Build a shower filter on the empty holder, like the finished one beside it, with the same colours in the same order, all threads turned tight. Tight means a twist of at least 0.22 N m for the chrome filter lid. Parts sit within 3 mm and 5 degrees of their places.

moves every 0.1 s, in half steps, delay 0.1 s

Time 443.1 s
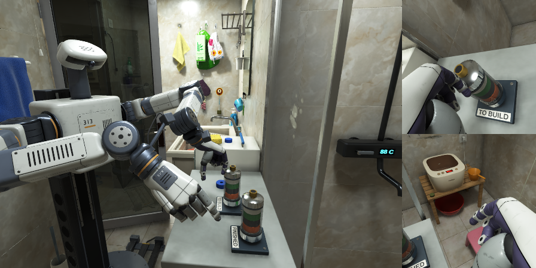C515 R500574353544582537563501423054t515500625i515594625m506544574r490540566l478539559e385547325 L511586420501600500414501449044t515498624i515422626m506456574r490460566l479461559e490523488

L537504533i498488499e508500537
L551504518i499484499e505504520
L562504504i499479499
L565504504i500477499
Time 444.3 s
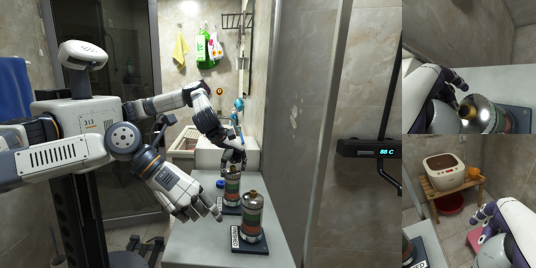C515 R500575353544582537563502423054t515500625i515594625m506544574r490540566l478539559e385547325 L528587424500600500415500448051t515498624i515407625m506456574r490460566l479461559e492525492

hold
L500500503487500493500t500494500i500507500
L498502504475500485500
L497500506471500481500i500506500
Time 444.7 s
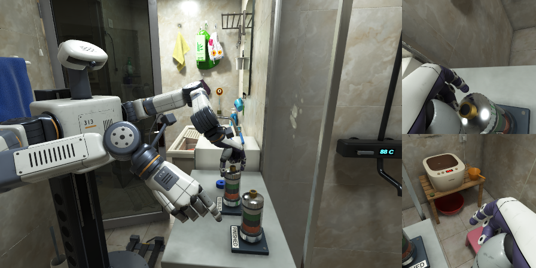C515 R500575352544582537563502423054t515500625i515594625m506544574r490540566l478539559e385547325 L528587424505600492415500448044t515494624i515413625m506456574r490460566l479461559e492525496

L496498507471500481500t500495500i500506500e505498548
L497500506469500482500t500495500i500506500e503498547
L497502506469500482500t501500500i500506500
L497504506469500482500t500501500i500501500
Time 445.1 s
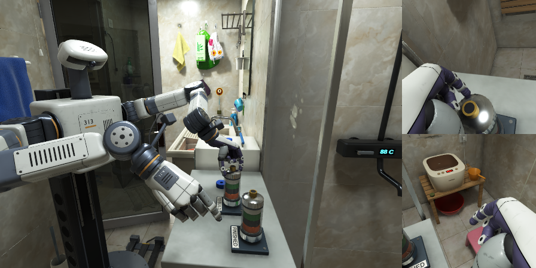C515 R500575353544582537563501423054t515500625i515594625m506544574r490540566l478539559e385547325 L527587424518594471415501448039t514491624i515419625m506456574r490460566l479461559e493525506

L497504506472500482500t501493500i501506500m500500499
L497502503482500490500t501485499i501514499m500500497r500500497l501499498
Lt501480498i501519497
Lm500500497r500500497l501500497
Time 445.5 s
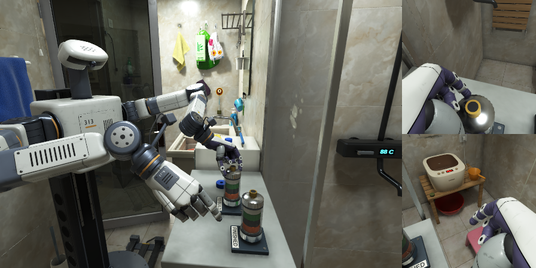C515 R500575353544582537563501423054t515500625i515594625m506544574r490540566l478539559e385547325 L527587425526587459415500448036t515490624i515420625m506456572r490460564l479461558e494527512

Lt501480498i502520497m500500497r500500497l501500497
Lm500500497
L500500500500508500500m500500497r500500497l500500498
L503500500500524500500m500500497r500500497l500500498
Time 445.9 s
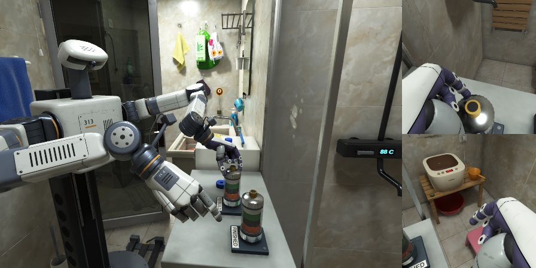C515 R500575353544582537563501423054t515500625i515594625m506544574r490540566l478539559e385547325 L527587425525587458414500449036t515490624i515421625m506456568r490460561l479461555e494527512

L504500502500536500500
L504500502500540500500m500500497r500499497l500499498e495502547
L503500500500540500500
L504500499500540500500m500500497l500499498
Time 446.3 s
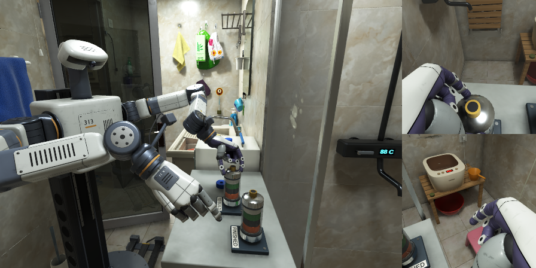C515 R500574353544582537563501423054t515500625i515594625m506544574r490540566l478539559e385547325 L527587425513588453404500474036t515490624i515421625m506456565r490459557l479460552e493528522

L504500499500540500500
L504500499499540501500m500499498r499499499l500499499
L504500499499540501500e492504535
L503500497499540499500
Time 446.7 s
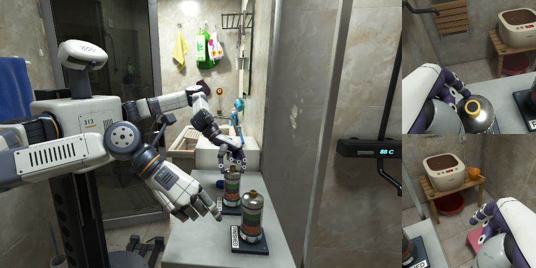C515 R500575353544582537563501423054t515500625i515594625m506544574r490540566l478539559e385547325 L528587424499587451400500502036t515490624i515421625m506455562r490458556l478459551e492530530

L503500497499540499500r500498499
L503500497500538500500
L501500499500538500500
L501500499500540500500
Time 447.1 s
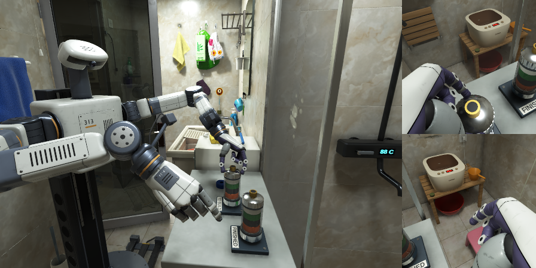C515 R500575353544582537563501423054t515500625i515594625m506544574r490540566l478539559e385547325 L528587424486587453404500530036t514490624i514421625m506455562r490457555l478459551e491531534

L503500497500540500500
L503500497500540500500
L502500496500540500500
L502500496500542500500
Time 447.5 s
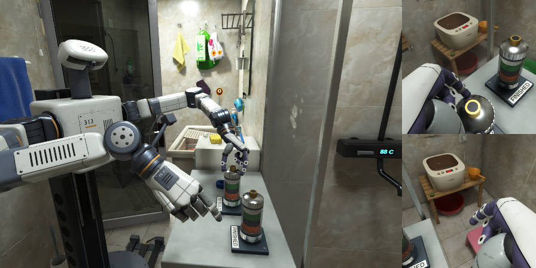C515 R500575353544582537563501423054t515500625i515594625m506544574r490540566l478539559e385547325 L528587424473587459416500555037t516490624i514421625m506455562r490457555l478459551e491534534

L500500497500542500500
L500498497500540500500
L500498497500540500500t498480497e509526478
L500498497500542500500
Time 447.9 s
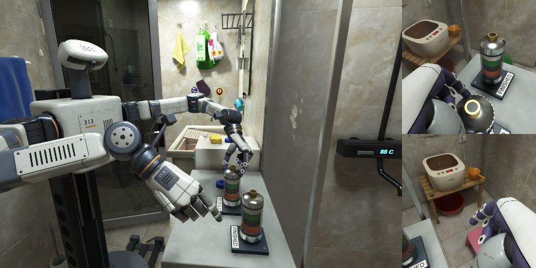C515 R500575353544582537563501423054t515500625i515594625m506544574r490540566l478539559e385547325 L528587424463587468435500576036t518489625i514421625m506455562r490457555l478459551e493540531

L500498497500542500500
L500500497500542500500t496481498
L500500497500536500500
L499500499500526500500t494481497i504520497
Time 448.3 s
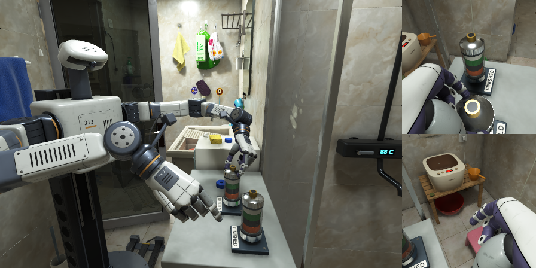C515 R500575353544582537563501423054t515500625i515594625m506544574r490540566l478539559e385547325 L528587423456587479458500591036t518489625i513421625m506455562r490457555l478459551e495545524

L499500499500518500500
L500500500500516500500
L499500499501516499500t492481497
L499500499501516499500
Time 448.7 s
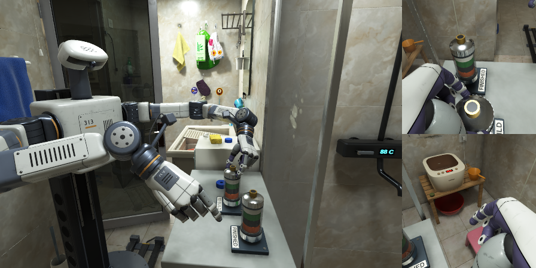C515 R500575353544582537563501423054t515500625i515594625m506544574r490540566l478539559e385547325 L528587423454587484468501595036t518489625i514421625m506455562r490457555l478459551e495547520

L499500499500516500500
L500500500500516500500
L500500500500516500500
L499500499500516500500t490481497i504520497
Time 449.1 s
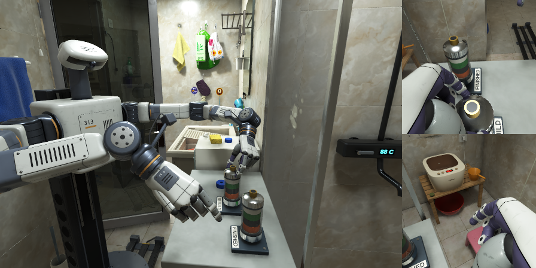C515 R500575353544582537563501423054t515500625i515594625m506544574r490540566l478539559e385547325 L528587423453587488477501597036t518489625i514421625m506455562r490457555l478459551e496548516

L499500499500516500500
L499500499500516500500
L500500500500518500500
L500500500500516500500
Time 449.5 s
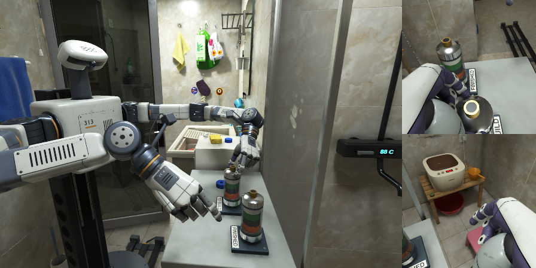C515 R500575353544582537563501423054t515500625i515594625m506544574r490540566l478539559e385547325 L528587423452587493486501599036t516489625i514421625m506455562r490457555l478459551e496548512

L500500500500516500500e502494473
L500500500500516500500
L499500499500516500500
L499500499500516500500
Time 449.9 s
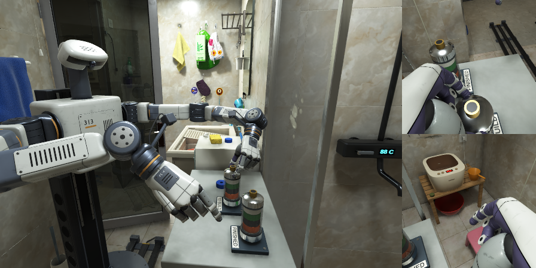C515 R500575353544582537563501423054t515500625i515594625m506544574r490540566l478539559e385547325 L528587423451587498495500600036t516489625i514421625m506455562r490457555l478459551e496548507

L500500500500514500500
hold
Lt490481497i504521497
L500500500500500500500
